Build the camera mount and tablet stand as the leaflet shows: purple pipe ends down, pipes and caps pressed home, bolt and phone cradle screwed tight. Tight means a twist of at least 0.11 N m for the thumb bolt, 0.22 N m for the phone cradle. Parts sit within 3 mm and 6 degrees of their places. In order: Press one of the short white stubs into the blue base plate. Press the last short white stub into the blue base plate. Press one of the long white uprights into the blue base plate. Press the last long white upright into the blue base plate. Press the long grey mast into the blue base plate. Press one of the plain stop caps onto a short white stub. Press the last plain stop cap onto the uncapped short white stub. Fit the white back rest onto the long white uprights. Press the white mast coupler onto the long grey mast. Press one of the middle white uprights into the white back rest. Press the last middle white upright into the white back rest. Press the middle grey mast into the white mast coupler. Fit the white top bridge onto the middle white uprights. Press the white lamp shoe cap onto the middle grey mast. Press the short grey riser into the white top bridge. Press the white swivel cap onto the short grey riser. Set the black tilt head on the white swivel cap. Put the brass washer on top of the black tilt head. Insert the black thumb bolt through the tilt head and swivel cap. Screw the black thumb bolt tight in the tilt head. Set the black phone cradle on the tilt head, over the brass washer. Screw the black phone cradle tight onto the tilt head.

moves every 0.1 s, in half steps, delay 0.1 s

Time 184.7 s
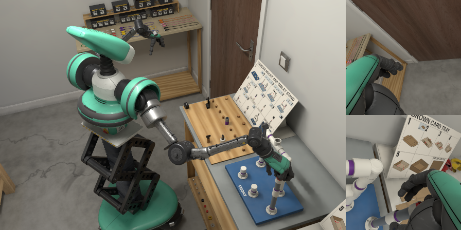C542 R588765447501600499591499458044t515517624i524576625m507576625r490540566l479539559e492756475 L459748684500600499436500423096t515512623i521394624m504394625r488393622l472396602e374750666

R499534497
hold
hold
R499500496t500504500i500496500m500496500
R499464497505502504500t501510499m500496499r500499499
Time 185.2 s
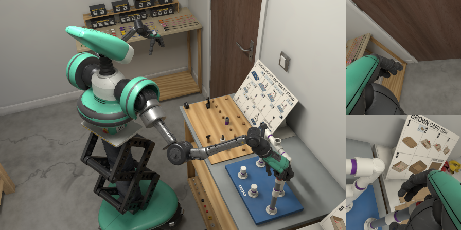C542 R587766447502600497591497458044t515517624i524576625m507576625r490541567l479539559e492756475 L458748684500600499436500423096t515512623i521394624m504394625r487393622l472396602e374750666

R502422501502500501500t502523495i499490498m499490497r500500497l500500498
R499394510499498497500t503534489i498484496m499484495r500500497l500500497
R490396537t502523492i499487497m499488497r500500497l501500497
R484418564499498497500t498482505i501507502m501507503r500500502l500500502e511476498
R482460589500496500500r500500502l500500502
